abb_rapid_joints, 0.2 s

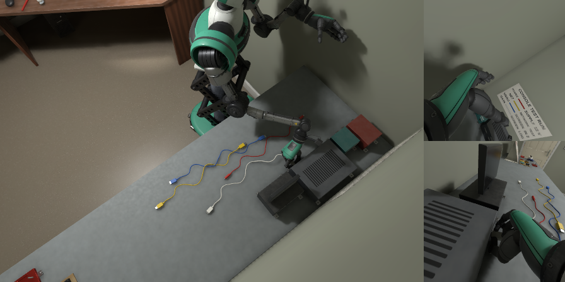R joints 23 11 -2 74 -35 -100 128, 488 -433 25, 32 -28 -91, -61 -79 3, 5, tips 16 34 106, 18 62 110, 6 45 62, -10 43 56, -22 42 51. L joints 23 6 -23 136 5 -72 102, 474 9 437, 50 -86 -12, -85 -51 11, 96, tips 15 12 123, 21 -106 124, 4 -106 125, -13 -107 122, -28 -104 102. Torso joints 369. Base. Camera 324 -968 1465, -17 35 -92, 95 32 -6
T_ROB_R: MoveAbsJ [23.3,11.0,-2.1,73.9,-34.6,-99.9,128.1], vmax, fine, tool0;
T_ROB_R: g_MoveTo 4.7;
T_ROB_R: Set_thumb [15.7,33.7,106.1];
T_ROB_R: Set_index [17.6,61.7,109.8];
T_ROB_R: Set_middle [6.3,45.0,62.3];
T_ROB_R: Set_ring [-9.9,42.9,56.0];
T_ROB_R: Set_little [-21.5,41.8,50.8];
T_ROB_L: MoveAbsJ [22.8,6.1,-22.6,136.3,5.4,-72.5,102.1], vmax, fine, tool0;
T_ROB_L: g_MoveTo 96.0;
T_ROB_L: Set_thumb [15.0,12.0,123.1];
T_ROB_L: Set_index [21.1,-105.7,124.2];
T_ROB_L: Set_middle [4.0,-106.2,125.3];
T_ROB_L: Set_ring [-12.5,-106.8,121.6];
T_ROB_L: Set_little [-28.1,-104.4,102.2];
Set_torso [368.5];
Set_base [0.0,0.0,0.0];

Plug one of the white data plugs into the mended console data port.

T_ROB_R: MoveAbsJ [24.7,11.0,-2.2,71.8,-34.5,-99.0,128.2], vmax, fine, tool0;
T_ROB_R: g_MoveTo 0.0;
T_ROB_R: Set_thumb [20.6,56.1,91.3];
T_ROB_R: Set_index [23.9,35.5,90.6];
T_ROB_R: Set_middle [6.3,45.0,62.2];
T_ROB_R: Set_ring [-10.0,43.0,55.8];
T_ROB_R: Set_little [-21.3,41.1,51.2];
T_ROB_L: MoveAbsJ [23.0,6.1,-22.6,135.9,5.5,-72.3,102.1], vmax, fine, tool0;
Set_base [-0.2,0.1,0.0];
